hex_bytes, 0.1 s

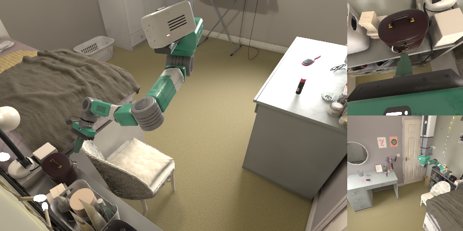R -495 816 673, -40 72 -56, -82 0 58, 0. Base. Camera 1739, -3 68 74, 100 5 0

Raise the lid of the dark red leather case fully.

80480984A8047A57FFFFF800800800
